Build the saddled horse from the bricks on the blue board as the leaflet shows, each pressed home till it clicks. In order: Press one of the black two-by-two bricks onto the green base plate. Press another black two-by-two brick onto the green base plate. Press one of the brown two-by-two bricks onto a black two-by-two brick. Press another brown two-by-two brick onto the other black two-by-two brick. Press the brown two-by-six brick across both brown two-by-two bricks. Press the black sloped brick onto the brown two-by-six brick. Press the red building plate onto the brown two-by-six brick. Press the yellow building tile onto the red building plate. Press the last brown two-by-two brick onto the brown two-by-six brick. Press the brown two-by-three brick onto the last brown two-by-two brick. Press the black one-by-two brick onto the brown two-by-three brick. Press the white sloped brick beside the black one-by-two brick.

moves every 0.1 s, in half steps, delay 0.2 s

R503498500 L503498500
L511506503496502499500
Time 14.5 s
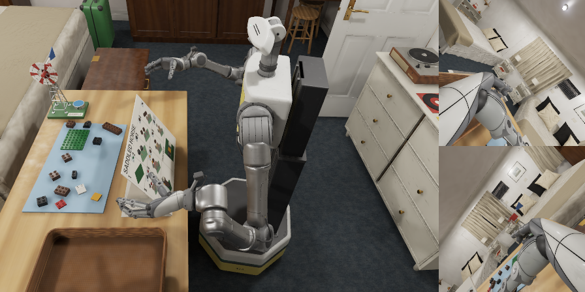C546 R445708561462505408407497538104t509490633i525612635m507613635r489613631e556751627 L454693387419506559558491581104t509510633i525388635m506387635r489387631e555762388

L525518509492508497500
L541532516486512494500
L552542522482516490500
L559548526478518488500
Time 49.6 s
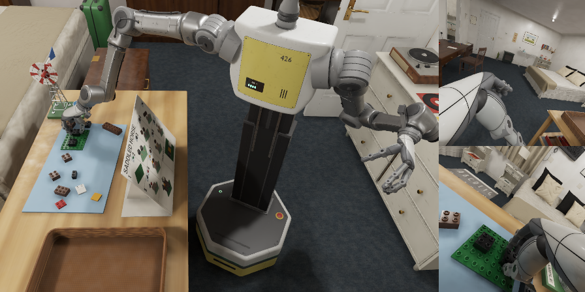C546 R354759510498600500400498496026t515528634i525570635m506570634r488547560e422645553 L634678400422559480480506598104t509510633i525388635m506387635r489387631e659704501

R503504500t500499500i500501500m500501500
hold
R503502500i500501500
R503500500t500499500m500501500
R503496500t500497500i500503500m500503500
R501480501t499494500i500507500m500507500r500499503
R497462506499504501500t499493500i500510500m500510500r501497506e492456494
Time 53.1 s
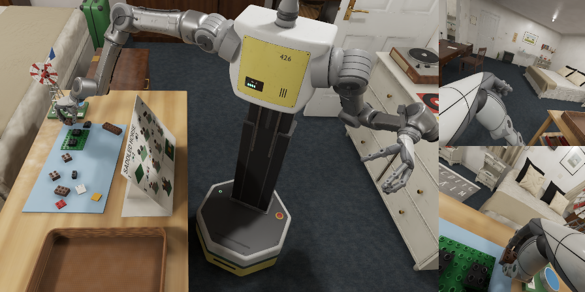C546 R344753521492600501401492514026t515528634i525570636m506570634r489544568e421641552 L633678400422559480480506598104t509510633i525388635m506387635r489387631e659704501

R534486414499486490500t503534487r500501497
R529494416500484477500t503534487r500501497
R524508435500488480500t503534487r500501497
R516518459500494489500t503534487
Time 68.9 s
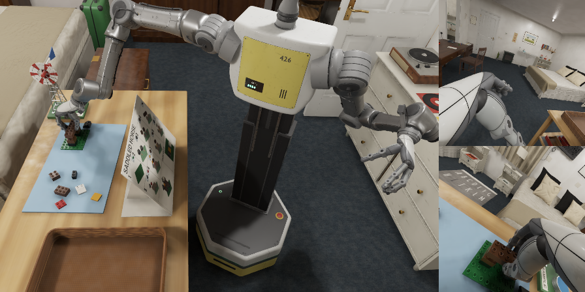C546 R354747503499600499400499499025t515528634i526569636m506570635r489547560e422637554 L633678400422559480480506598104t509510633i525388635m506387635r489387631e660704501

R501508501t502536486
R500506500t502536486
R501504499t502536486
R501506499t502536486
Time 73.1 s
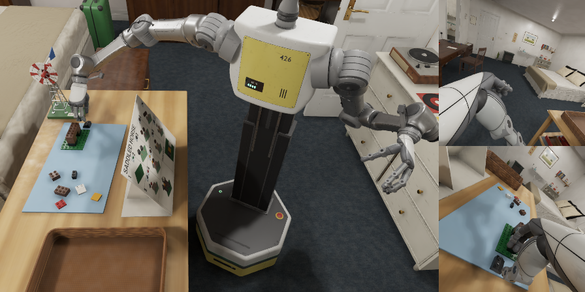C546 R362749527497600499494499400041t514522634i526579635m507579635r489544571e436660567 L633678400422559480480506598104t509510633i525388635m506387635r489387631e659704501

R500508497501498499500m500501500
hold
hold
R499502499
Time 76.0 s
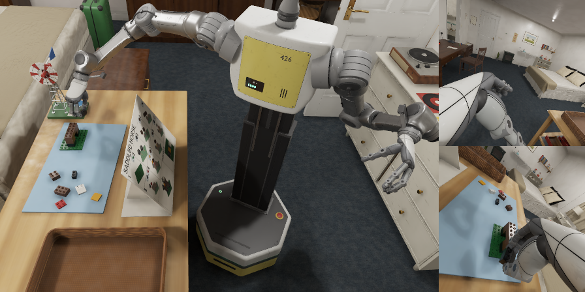C546 R360741525492600501464498407025t515529634i525571635m508571635r489544565e439652574 L634678400422559480480506598104t509510633i525388635m506387635r489387631e659704501

R493490482494556497500t503533487
R493492482496556496500t503533487r500501498
R493496482496556496500t503533487
R492498480497556497500t503533487r500501499
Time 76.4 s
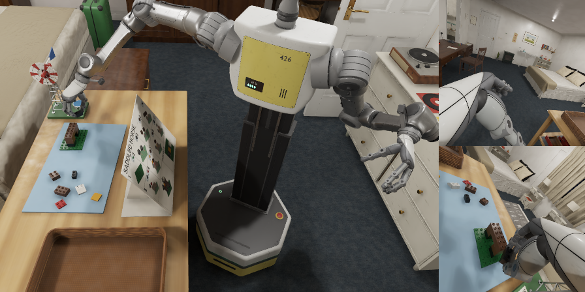C546 R358739521495600500427496431025t515529634i525571635m508571635r489545561e438642575 L634678400422559480480506598104t509510633i525388635m506387635r489387631e659704501

R492500480497556497500t503533487
R490502481499556496500t503533487
R490504484500556497500t503533487
R492510489501546499500t503533487
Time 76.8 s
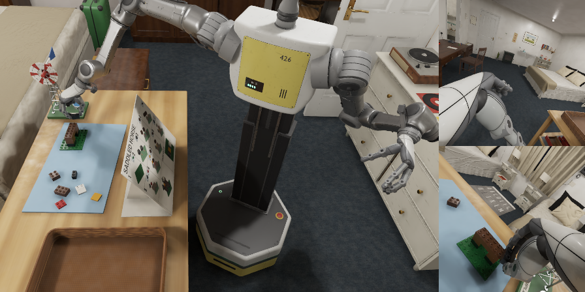C546 R356739517498600498405497469025t515529634i525571635m508571635r489546560e429628565 L633678400422559480480506598104t509510633i525388635m506387635r489387631e659704501

R496516493501532499500t503533487
R500512497503516500500t503533487e490512484
R501504499t503533487e493500487
Rt503533487e496502493
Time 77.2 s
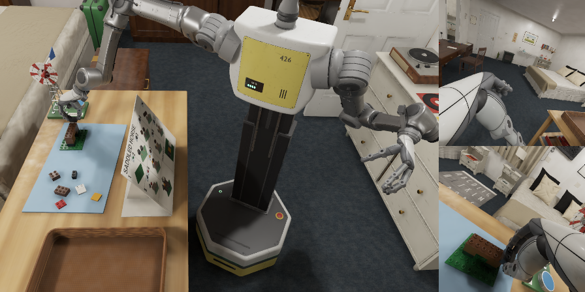C546 R354742515499600498400499497025t515529634i525571635m508571635r489546560e422625555 L633678400422559480480506598104t509510633i525388635m506387635r489387631e659704501

R503496497500500500500t503533487
Rt503533487
R501498499t503533487
R500498497500498500500t503533487
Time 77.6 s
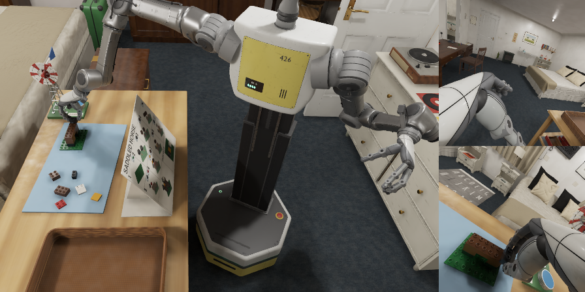C546 R354742515499600499400499500025t515529634i525571635m508571635r489546560e421625553 L633678400422559480480506598104t509510633i525388635m506387635r489387631e660704501

R497498497500494500500t503533487
R493498498501490501500t502533487
R492498500501490501500t502533487
R493498498500490500500t502533487m498482492
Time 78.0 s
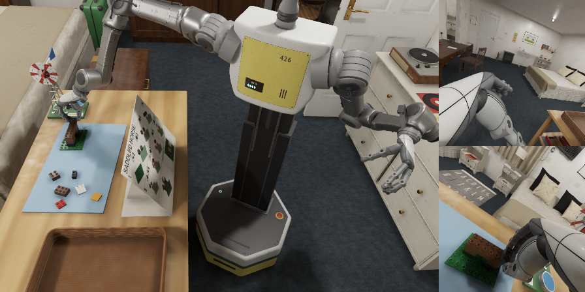C546 R353743514499600500400499497025t515529634i525571635m508571635r489546560e421625553 L633678400422559480480506598104t509510633i525388635m506387635r489387631e659704501

Rt502533487
R501498499500498500500t502533487i499483494
Rt502533487
Rt502533487
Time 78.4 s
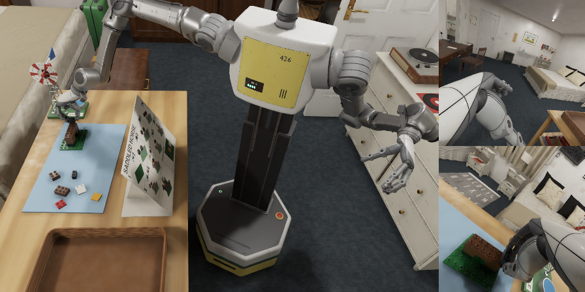C546 R352743514499600500400499491025t515529634i525571635m507571635r489546560e422626554 L633678400422559480480506598104t509510633i525388635m506387635r489387631e659704501

Rt502533488i497484495
Rt502533487
R501500501t502533487
R501502501t502533487
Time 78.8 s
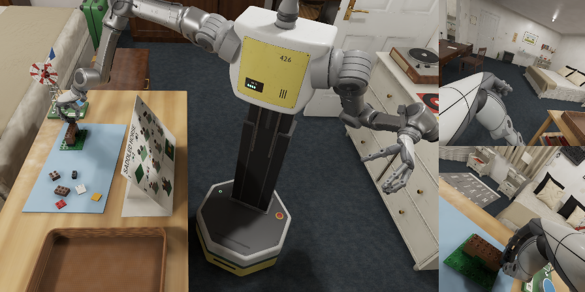C546 R352743514499600500400499491025t515529634i526571635m507571635r489546560e422626554 L633678400422559480480506598104t509510633i525388635m506387635r489387631e659704501

R501506499500502500500t502533487
R501506499t502533487
R500506500t502533487
R500504500t502533487
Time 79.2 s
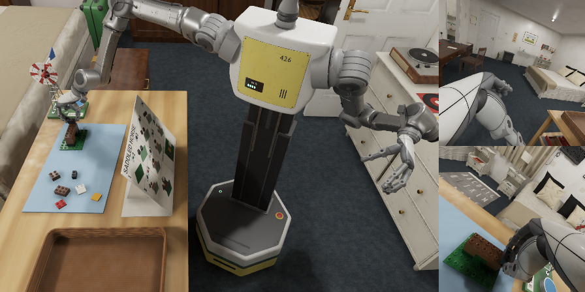C546 R352744514499600500400499492025t515529634i526571635m507571635r489546560e422627554 L633678400422559480480506598104t509510633i525388635m506387635r489387631e659704501

R503504500t502533487
R503510500t502533487
R503514500t502533487i498483494
R503518500t502533488m499482493
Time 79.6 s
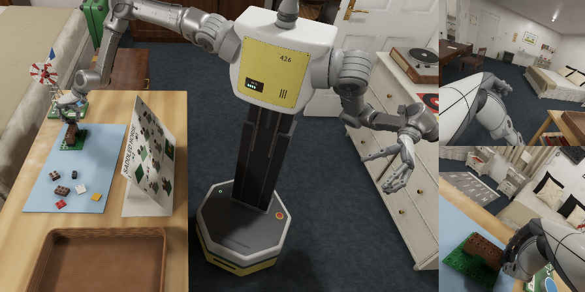C546 R352745514499600500400499492025t515530634i526571635m507571635r489546560e422629554 L634678400422559480480506598104t509510633i525388635m506387635r489387631e659704501

R503522500t501533488
R503524500t504534487
Rt504534487
R501510499t504535487
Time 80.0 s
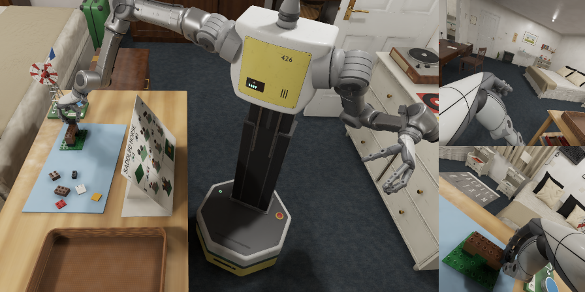C546 R352746514499600500400499492025t515529634i526571635m507570635r489546560e422631555 L634678400422559480480506598104t509510633i525388635m506387635r489387631e659704501

R501504499t504534487m499483493
R501504499t504534487
Rt504534487
Rt504535487
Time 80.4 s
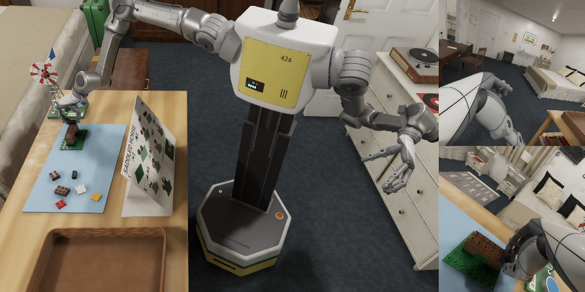C546 R352746514499600500400499492025t515529634i526570634m507570635r489546560e422631555 L634678400422559480480506598104t509510633i525388635m506387635r489387631e659704501

Rt504535487
Rt503527492i498488497m500487495
R501504499t501509498i499496499m500495499
R501502499t500499500i500501500m499500500
Rm499501500
R503500500i500501500
R503496500t500500499i500501500m500501500
R503492500t500498500i500503500m500503500
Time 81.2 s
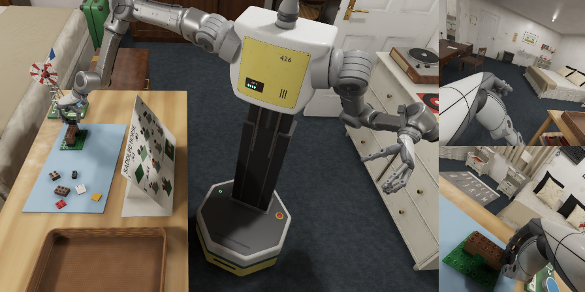C546 R352746514499600500400499492029t515526634i526572635m506571635r489546560e422631555 L634678400422559480480506598104t509510633i525388635m506387635r489387631e659704501

R501482499t499494500i500507500m501508500r500499503
R504470499t499492500i500510500m501510499r500498506
R508462500t499494500m500508500r500497507
R514464503t500498500r500499506
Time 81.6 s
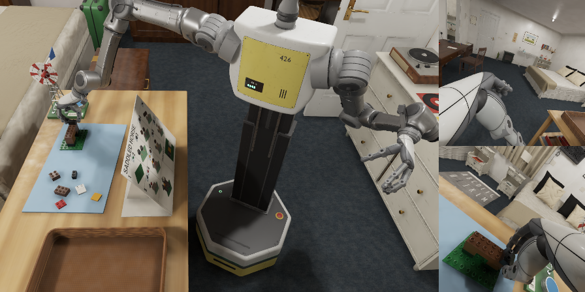C546 R352745514499600500400499492036t514524634i526576635m506576635r489546561e422629554 L633678400422559480480506598104t509510633i525388635m506387635r489387631e660704501

R527476502500500497500m500501500r500500505
R538492502
R534506503r500500502
R524516505
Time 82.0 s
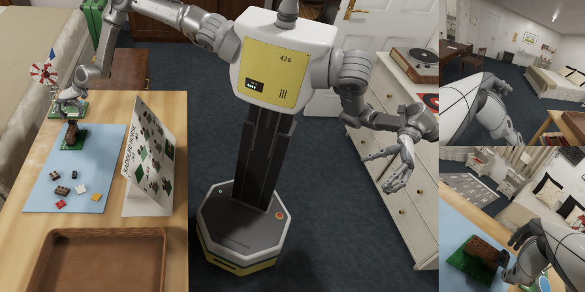C546 R355738515500600500400500492049t513518634i526583635m507583635r489544569e422620553 L633678400422559480480506598104t509510633i525388635m506387635r489387631e659704501

R511516500
R504512499
R501514499
R503522500i500501501
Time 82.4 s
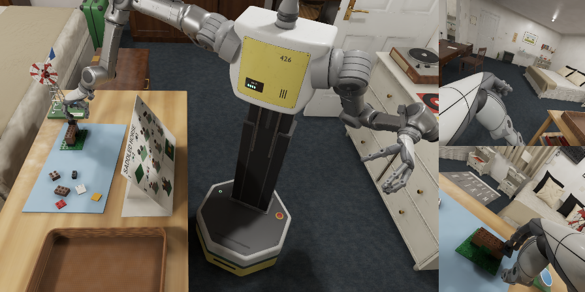C546 R360741515500600500400500492048t513519634i526583635m507583635r489544571e423621555 L633678400422559480480506598104t509510633i525388635m506387635r489387631e659704501

R503522503
R504520504i501504502
R503510506i501504502
R501498504i501504502
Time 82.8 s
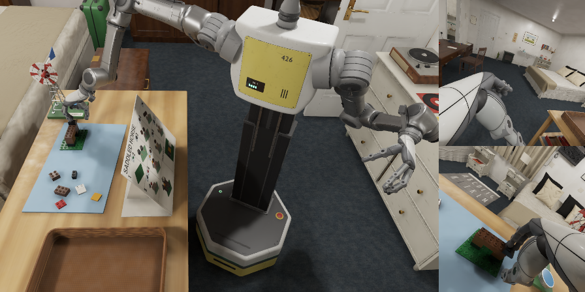C546 R360742515498600499400498492047t513519634i525580634m507583635r489544571e423624556 L634678400422559480480506598104t509510633i525388635m506387635r489387631e659704501

R501492501
R501490501i500504501
hold
Ri500503500
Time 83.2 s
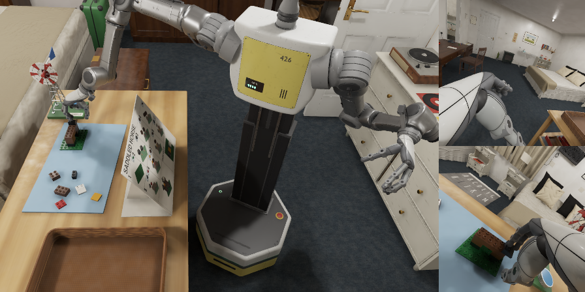C546 R360741515499600499400499492048t513519634i526582636m507583635r489544571e423621556 L633678400422559480480506598104t509510633i525388635m506387635r489387631e659704501

R503496500
hold
Ri500498499
Rt500497501i499502500m500495498
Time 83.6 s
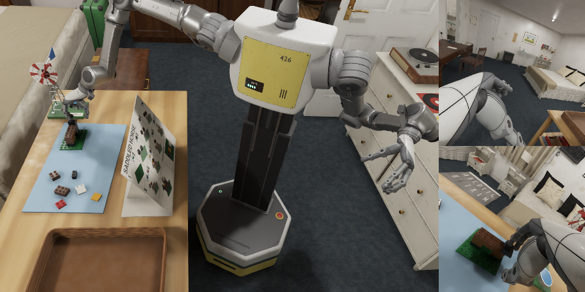C546 R360740515500600500400500492049t513519634i526585636m507583635r489544571e423620555 L633678400422559480480506598104t509510633i525388635m506387635r489387631e660704501

Rt498488502i496512502m499478487
Rt497479501i494521501m499470470
Rt497478498i494524498m500473456
Rt498484497i496520496m502487463
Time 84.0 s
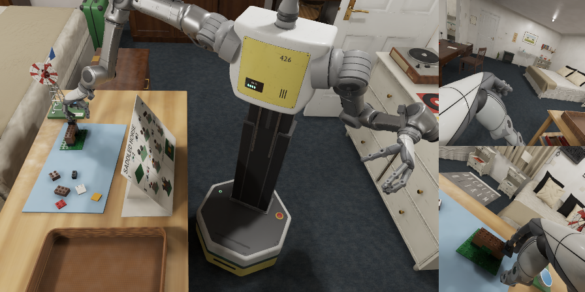C546 R360740515500600500400500492052t512510636i523589638m506567626r489544571e423620555 L634678400422559480480506598104t509510633i525388635m506387635r489387631e659704501

Ri496515496m501495482
Ri497506498m500499493
Rm500500496
Ri499500500
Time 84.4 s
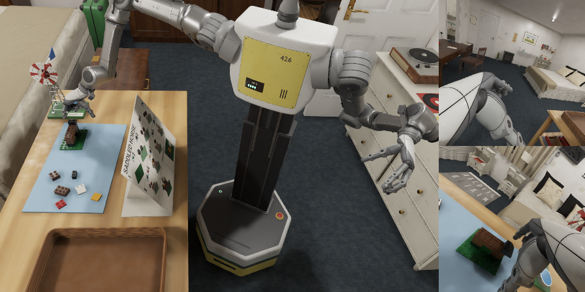C546 R360740515500600500400500492072t509491633i518611635m507547584r489544571e423620555 L634678400422559480480506598104t509510633i525388635m506387635r489387631e659704501

hold
hold
hold
hold
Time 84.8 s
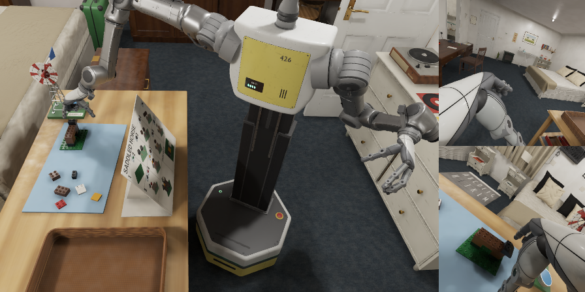C546 R360740515500600500400500492073t509490633i516612634m507547580r489544571e423620555 L634678400422559480480506598104t509510633i525388635m506387635r489387631e659704501

hold
hold
R503484480500496503500t501505501i500493501
R506474458497492506500t501509501i500489501e495482486
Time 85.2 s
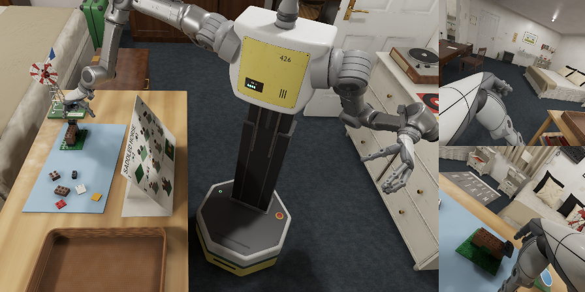C546 R360740515500600500400500492073t509490633i516612634m507547580r489544571e423620555 L633678400422559480480506598104t509510633i525388635m506387635r489387631e659704501

R511486431491486517500t502511501i500488501
R514504408484480529500t502511500i500490500
R513514401478480538500t502510498i500490497
R513518401477480539500t502510494i500490493e531636537
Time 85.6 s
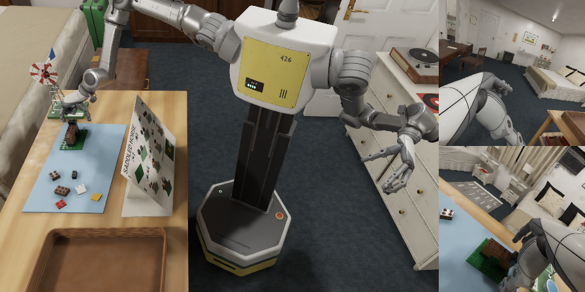C546 R361738504491599495402490484056t510501634i516599635m507547580r489544571e422620554 L634678400422559480480506598104t509510633i525388635m506387635r489387631e659704501

R513520398481478529500t502510492i500490491e522620512
R513520396486478517500t502509491i500491492e510600485
R511518394491478508500t502509494i500496495e502578470
R509516394494478506500t500502497i500497498e496568459
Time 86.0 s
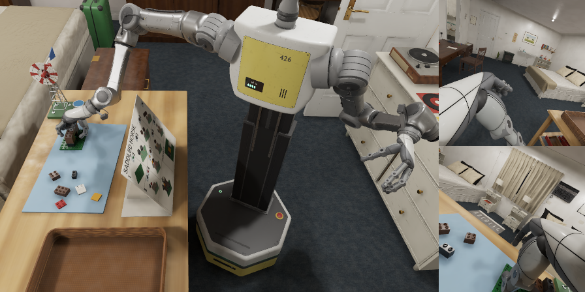C546 R362741481470593479411465472035t513515627i516585627m507547580r489544571e427646561 L633678400422559480480506598104t509510633i525388635m506387635r489387631e659704501

R509518397496478504500t500500499i500497500e495564455
R509516397496480504500t500499499i500497500e495560449
R509516397499480501500t500502500e490548440
R507516395504478496500t501504500e478528429
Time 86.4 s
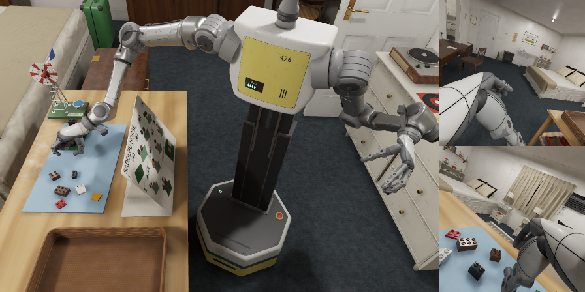C546 R364746458470591470418460459029t514518622i517580624m507547580r489544571e426661552 L633678400422559480480506598104t509510633i525388635m506387635r489387631e659704501

R507514393519478485500t500502500i501497499
R504512393534480475500t500499500i500500499
R501514401541482474500t500499500i500501500e444442362
R501516409540484475500t500501500e465458367
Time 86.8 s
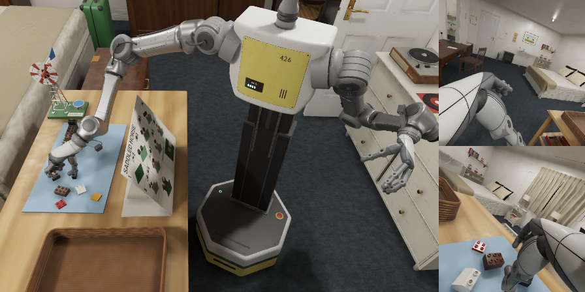C546 R366750434482595475423470443024t515521622i517577623m507547580r489544571e421666535 L633678400422559480480506598104t509510633i525388635m506387635r489387631e659704501

R505524428530486482500e486486391
R506530452517490492500t500502500
R506524477
R503508494503498500500
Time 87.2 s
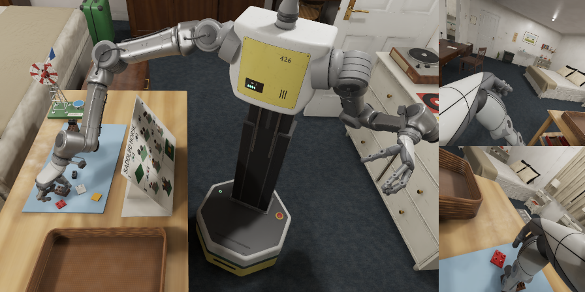C546 R366755418499600497428497431025t515521622i517579623m507547580r489544571e413658508 L633678399422559480480506598104t509510633i525388635m506387635r489387631e659704501

hold
hold
hold
hold
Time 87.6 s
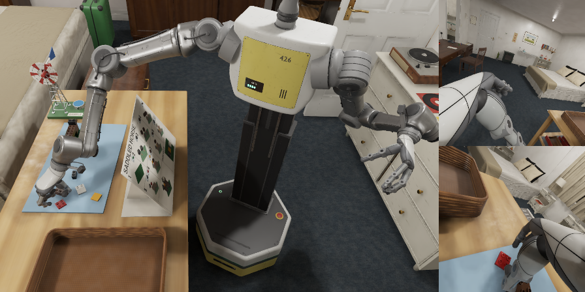C546 R367759415500600500430500429024t515522622i517579623m507547580r489544571e413660502 L633678400422559480480506598104t509510633i525388635m506387635r489387631e659704501

hold
R503498503
hold
hold
hold
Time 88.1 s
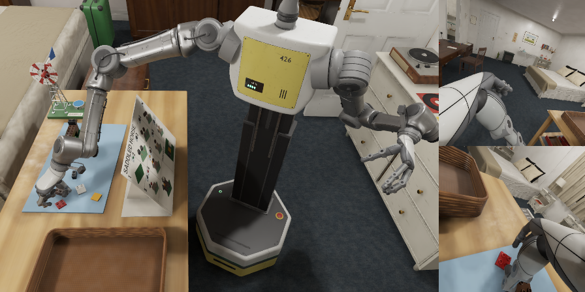C546 R367759415500600500429500429024t515522622i517579623m507547580r489544571e413660502 L633678400422559480480506598104t509510633i525388635m506387635r489387631e659704501

R504518501
R504536501
R504532501
R503516500
